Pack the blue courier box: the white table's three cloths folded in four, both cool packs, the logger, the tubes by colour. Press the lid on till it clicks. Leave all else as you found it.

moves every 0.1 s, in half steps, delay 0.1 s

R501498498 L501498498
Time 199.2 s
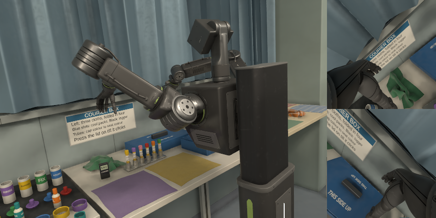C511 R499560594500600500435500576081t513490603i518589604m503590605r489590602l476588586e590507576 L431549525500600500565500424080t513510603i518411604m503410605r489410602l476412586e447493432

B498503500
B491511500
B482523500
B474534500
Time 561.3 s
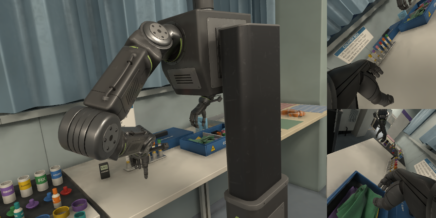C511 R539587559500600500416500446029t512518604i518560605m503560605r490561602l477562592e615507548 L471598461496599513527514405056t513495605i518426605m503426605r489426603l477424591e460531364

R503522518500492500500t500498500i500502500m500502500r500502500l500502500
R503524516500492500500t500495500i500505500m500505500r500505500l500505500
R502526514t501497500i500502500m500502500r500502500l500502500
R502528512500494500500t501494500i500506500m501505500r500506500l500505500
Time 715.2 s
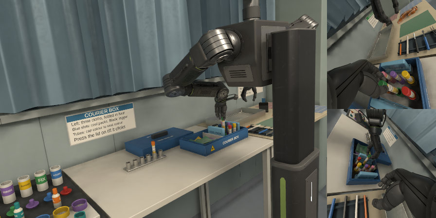C511 R624568610500600500400500506032t513517605i518562605m504562605r489562602l477563592e688473577 L577587585501600500481500402010t513473604i517451605m504448605r490455602l477453592e508527524

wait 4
L499498496
hold
hold
L499498496
L501500496502500501500
L503502495503500503500
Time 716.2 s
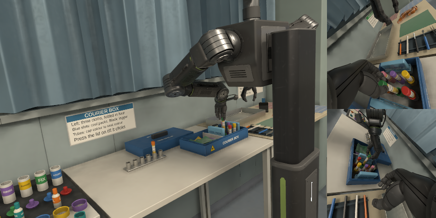C511 R624568610500600500400500506032t513517605i518562605m504562605r489562602l477563592e688473577 L577587585500600500481500402010t513473604i517451605m504448605r490455602l477453592e508527524

L503506495
L503508495
L501510496
L501512496e506514494
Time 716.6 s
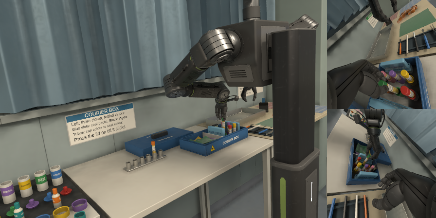C511 R624568610500600500400500506032t513517605i518562605m504562605r489562602l477563592e688473577 L577588585499600501481501402010t513473604i517451605m504448605r490455602l477453592e509528524

L501512496e507522489
L499512496e509526487
L499512498
L499512498
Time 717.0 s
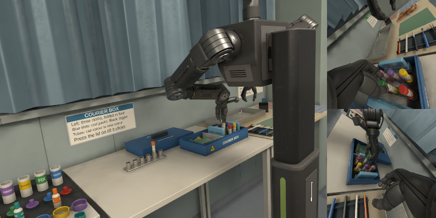C511 R624568610500600500400500506032t513517605i518562605m504562605r489562602l477563592e688473577 L577590584499600501481501402010t513473604i517451605m504448605r490455602l477453592e509531522

L499512498
L501512496
L499514496
L499514496
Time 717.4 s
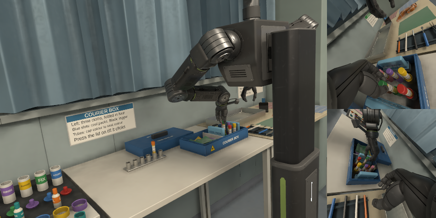C511 R624569610500600500400500506032t513517605i518562605m504562605r489562602l477563592e688473577 L577592584499600501481501402010t513473604i517451605m504448605r490455602l477453592e510532521

L499514498
L499514498
L501514498
L501512498
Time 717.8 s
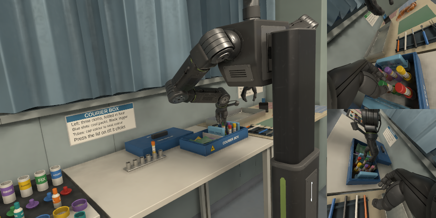C511 R624568610500600500400500506032t513517605i518562605m504562605r489562602l477563592e688473577 L577595584499600501481501402010t513473604i517451605m504448605r490455602l477453592e511534521

L499512498
L499510498
Li500507498m500507497
hold
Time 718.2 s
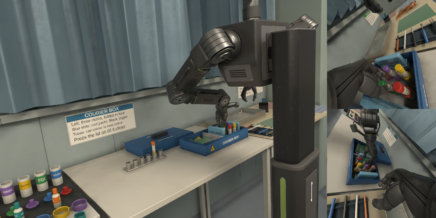C511 R624568610500600500400500506032t513517605i518562605m504562605r489562602l477563592e688473577 L577597584499600501481501402010t513473604i517451605m504448605r490455602l477453592e511535520

hold
hold
Lt501494498i500503499m500504498
Lt499500500i499500500m501500500
Lt500501500i500499500m500499500r500499500l500499500
